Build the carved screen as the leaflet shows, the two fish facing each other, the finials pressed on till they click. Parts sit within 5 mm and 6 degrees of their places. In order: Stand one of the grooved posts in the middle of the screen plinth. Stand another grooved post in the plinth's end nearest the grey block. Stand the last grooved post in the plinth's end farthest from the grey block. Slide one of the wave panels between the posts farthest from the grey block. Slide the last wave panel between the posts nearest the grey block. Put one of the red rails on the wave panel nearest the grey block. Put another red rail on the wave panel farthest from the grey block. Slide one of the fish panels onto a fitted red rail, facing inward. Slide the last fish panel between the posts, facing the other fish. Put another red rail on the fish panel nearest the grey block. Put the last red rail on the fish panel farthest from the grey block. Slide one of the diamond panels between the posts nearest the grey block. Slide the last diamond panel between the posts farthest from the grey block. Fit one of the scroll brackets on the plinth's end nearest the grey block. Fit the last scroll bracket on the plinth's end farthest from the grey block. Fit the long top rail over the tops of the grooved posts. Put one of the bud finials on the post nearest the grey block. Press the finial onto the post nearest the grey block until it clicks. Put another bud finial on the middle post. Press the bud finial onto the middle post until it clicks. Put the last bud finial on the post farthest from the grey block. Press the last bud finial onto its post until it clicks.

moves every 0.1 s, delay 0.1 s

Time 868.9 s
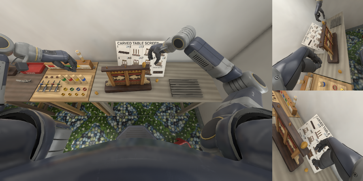C562 R530608365497600501449498586031t515524625i524570626m507570625r490540566l478539560e605576298 L411599340507600504417509445000t515456624i524448626m506447625r490459561l479459555e377579255 E500562

R522543506500504499500
R519546505500504499500
R517549505500504499500e499522485
R516550504500504500500e497520486
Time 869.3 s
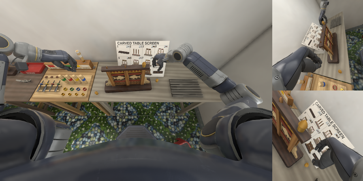C562 R539628368499600500454499589031t515524625i524570626m507570625r490540566l478539560e607586290 L411599340507600504417509445000t515456624i524448626m506447625r490459561l479459555e377579255 E500562

R516550504500503500500e495520487
R516550504500503499500e493520489
R515548504500504499500e492519491
R512539503e493515494
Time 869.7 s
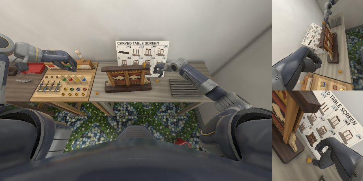C562 R546653370499600500459500591031t515524625i524570626m507570625r490540566l478539560e604597283 L411599340507600504417509445000t515456624i524448626m506447625r490459561l479459555e377579255 E500562

R509528502501502500500e495509496
R505514500
hold
hold
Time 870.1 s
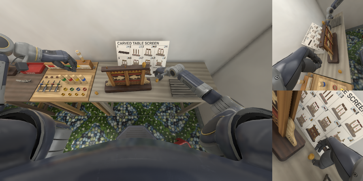C562 R549661371499600500461499592031t515524625i524570626m507570625r490540566l478539560e603600282 L411599340507600504417509445000t515456624i524448626m506447625r490459561l479459555e377579255 E500562

hold
hold
R500510500500501499500
R500520500
R500522499
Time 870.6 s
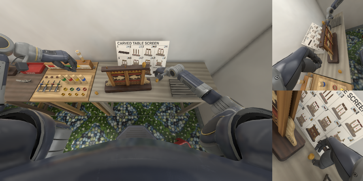C562 R549664371500600500462500592031t515524625i524570626m507570625r490540566l478539560e602601282 L411599340507600504417509445000t515456624i524448626m506447625r490459561l479459555e377579255 E500562

R500518499t500505500i500494500m500496501
R500514499i500493500m500495501
R500509499500500500500t500505500i500493500m500495500
R501504499t500505500i500493500m500493500
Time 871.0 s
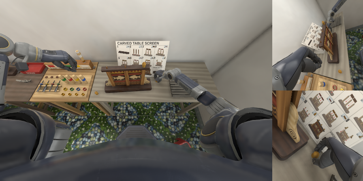C562 R548671371500600500462500592024t515527625i524566626m507567626r490540566l478539560e600603282 L411599340507600504417509445000t515456624i524448626m506447625r490459561l479459555e377579255 E500562

Rt500505500i500493500m500494500
Rt500500499i499497499m500494499
Rt500503499i499496499m500498499
Rt501509497i499495498m499497498r500500499l501500499
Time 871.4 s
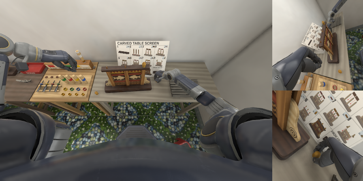C562 R549672371500600500462500592016t515529625i524560626m507560626r490540566l478539560e599604282 L411599340507600504417509445000t515456624i524448626m506447625r490459561l479459555e377579255 E500562

Rt502516496i499493498m499495498r500500497l501500497
R500498499t502517495i498491497m499493497
R500487499r500500497l501500497
R499474499r500500497
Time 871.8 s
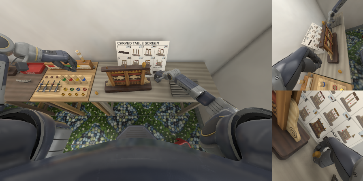C562 R548672371500600500462500592013t515532624i524559626m506560625r490540563l479539557e599604282 L411599340507600504417509445000t515456624i524448626m506447625r490459561l479459555e377579255 E500562

R497461498500499500500t501514496l500500498e510485506
R494453497r500500497l500500498e512481509
R491448497500498500500e510480511
R490446497500497500500r500501497l500501498e508479513
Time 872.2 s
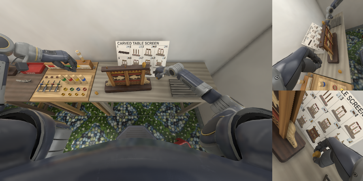C562 R546653370500600500461500592013t515532624i524559626m506560625r490540559l479539554e605596284 L411599340507600504417509445000t515456624i524448626m506447625r490459561l479459555e377579255 E500562

R490445497500497500500e507476514
R490445497499497500500e505476515
R490445497r499501499l500501498e503474517
R490446497500498500500e502473517
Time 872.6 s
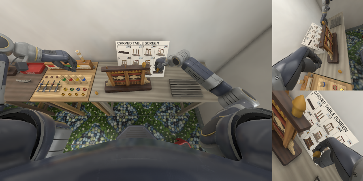C562 R542629370501600500457500590013t515532624i524559626m506560625r490541557l479540552e607586290 L411599340507600504417509445000t515456624i524448626m506447625r490459561l479459555e377579255 E500562

R487448496500497500500e500473517
R485452495500497500500t500514496r500502499l500501500e497475517
R480458495500497500500e492478519
R474465494e489480520
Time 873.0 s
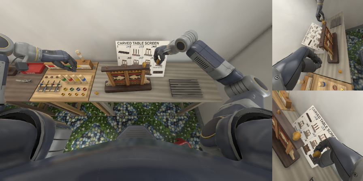C562 R536608368501600500454500589013t514532624i524559626m506560625r490542556l478542551e606575298 L411599340507600504417509445000t515456624i524448626m506447625r490459561l479459555e377579255 E500562

R468472492500498500500t501512497i499492498m500494498e485482521
R463479491500497500500t501510498i499493498m501495498e481484522
R457487491500497501500e476488523
R453494490500498501500t501511497m500495498
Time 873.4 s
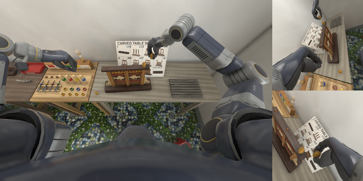C562 R520596365501600500450500587013t514531625i524559626m506560626r490543556l478542551e598567307 L411599340507600504417509445000t515456624i524448626m506447625r490459561l479459555e377579255 E500562

R451501489500498500500
R449506488500497500500
R449510488500497500500e463498519
R452513488500498500500e464498516
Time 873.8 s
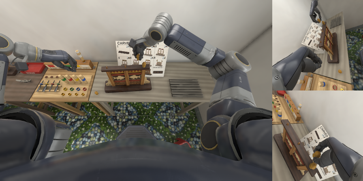C562 R498598361501600500447501585013t514531624i524559626m506560626r490543556l478542551e583566317 L411599340507600504417509445000t515456624i524448626m506447625r490459561l479459555e377579255 E500562

R463514490501498501500
R475514493
R489508497
R498503498500500500500
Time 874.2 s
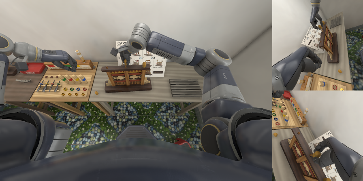C562 R483603358500600500445500583013t514531624i524559626m506560626r490543556l478542551e574568320 L411599340507600504417509445000t515456624i524448626m506447625r490459561l479459555e377579255 E500562

hold
hold
R502500499501500501500
R502501499501500502500
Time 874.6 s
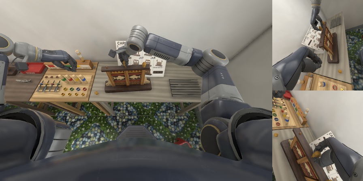C562 R483604358501600500445500583013t514531624i524559626m506560626r490543556l478542551e574568320 L411599340507600504417509445000t515456624i524448626m506447625r490459561l479459555e377579255 E500562

R502503499501500502500
R501503499
R501504499501500501500
R501505499
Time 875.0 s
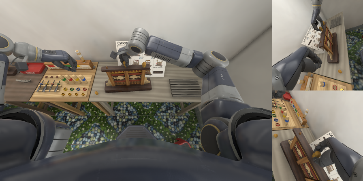C562 R483605358498600502445498583013t514531624i524559626m506560626r490543556l478542551e575570319 L411599340507600504417509445000t515456624i524448626m506447625r490459561l479459555e377579255 E500562

R501507499t502511497
R501508499
R501507499
R502505499
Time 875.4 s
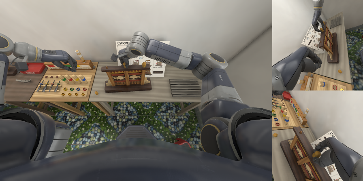C562 R483608358498600502445497583013t514531625i524559626m506560626r490543556l478542551e575572319 L411599340507600504417509445000t515456624i524448626m506447625r490459561l479459555e377579255 E500562

hold
R501501499
R501501499t502513496i498492497m500494497
Rt502514496m500493497
Rt502511497i498494498m500495498
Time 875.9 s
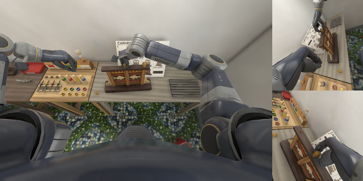C562 R483610358498600502445497583013t514531624i524559626m506559625r490543556l478542551e575573318 L411599340507600504417509445000t515456624i524448626m506447625r490459561l479459555e377579255 E500562

Rt500504499i500498499m500498499
Rt500499500i500501500m500501500
Rt500498500i500502500m500502500
Rt500497500i500503500m500504500
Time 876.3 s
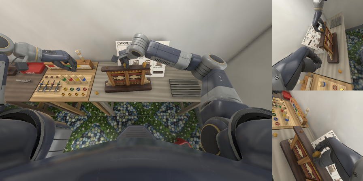C562 R483610358498600502445497583015t515530625i525560626m506560625r490543556l478542551e575573318 L411599340507600504417509445000t515456624i524448626m506447625r490459561l479459555e377579255 E500562

Rt500496500i500504500m500504500
Rt500494500i500509500m500507500r500498504l501498503
Rt500497500i499507500r500499504l500499503
Rr500498507l500499504
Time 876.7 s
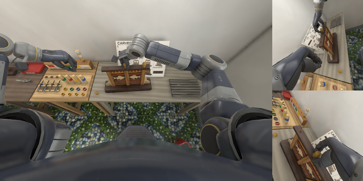C562 R483610358498600502445497583028t514525625i524567626m506567625r490541558l478541553e576573318 L411599340507600504417509445000t515456624i524448626m506447625r490459561l479459555e377579255 E500562

hold
R501498499t501500500i500499500r500499505
R502494499r500500502l500500502
R502489498r500500502
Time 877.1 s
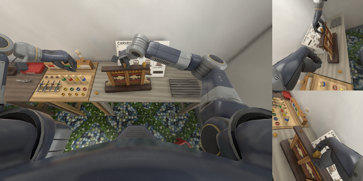C562 R483609358498600502445497583030t515524625i524569626m506569625r490540565l478540556e576572318 L411599340507600504417509445000t515456624i524448626m506447625r490459561l479459555e377579255 E500562

R502489498e500491502
R501491498l501500501
R502494499l501499502
R501498499
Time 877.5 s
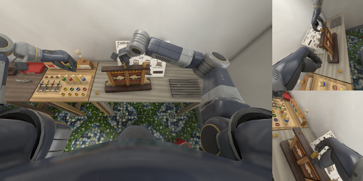C562 R483605358498600502445497583029t515524624i524568626m506569625r490540566l478540558e576570319 L411599340507600504417509445000t515456624i524448626m506447625r490459561l479459555e377579255 E500562

hold
Rt500505500i500494500m500495500
hold
Rt500505500i500493500m500495500
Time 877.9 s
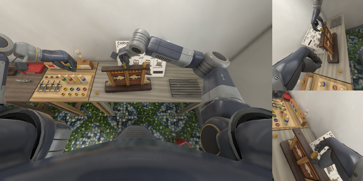C562 R483605358498600502445497583022t515528625i524564626m506565626r490540566l479539559e576570319 L411599340507600504417509445000t515456624i524448626m506447625r490459561l479459555e377579255 E500562

Rt500505500i500493500m500495500
Ri500498499m500495500
Rt500499500m500494500
Rt500507498i499493498m500497498
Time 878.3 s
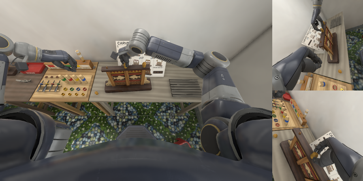C562 R483605358498600502445497583017t515530625i524561626m506561626r490540566l479539559e576570319 L411599340507600504417509445000t515456624i524448626m506447625r490459561l479459555e377579255 E500562

Rt502520494i498487497m499493496r500500497l500500498
Rt503527490i498486496m499490495
R501503499m499489495r500500497l501500497
R502507499t504528489i497485494m500487493r500500497
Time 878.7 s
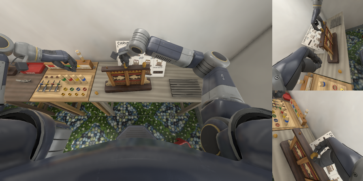C562 R483605358498600502445497583013t514532624i525559626m506561626r490540563l479539557e576570319 L411599340507600504417509445000t515456624i524448626m506447625r490459561l479459555e377579255 E500562

R502510498t505530487i496483493m500485492r500500497l501501498
R502513498t506532485i495482492m500483491r500500497l500500498
R501516499t506532486m499483491r500500497l500500498
R502517499t505532486m499484492l500500498
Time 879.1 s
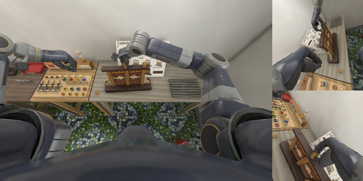C562 R483606359496600504445495583013t513532624i524559626m507561626r490540560l479540554e576571319 L411599340507600505417509445000t515456624i524448626m506447625r490459561l479459555e377579256 E500562

R502518498r500501497l500501498
hold
hold
R502510499r500501499l500501499 L503521501499494501500
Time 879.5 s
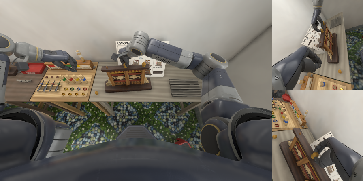C562 R483606359496600504445495583013t512533624i523559626m507562625r490541557l478541552e576571320 L411599341507600505417509445000t515456624i524448626m506447625r490459561l479459555e377579257 E500562

R502503499t505525491i498486495m499487494 L505543500499488501500t501502500i500498500m500497501r500500501l500501501
R501502500t502509498i499495499m500495498 L505550500499486501500t500512500i501490500m500489500r500500502l500500502e512529481
Rt500499500i500501500m500501500r500499501l500499501 L506549499499486502500t500519500i501484500m500485500r499499504l500500502e512524482
R502502498t500498500i499502500m500502500 L507549497499486502500i500485500m500487500l500500502e514524483
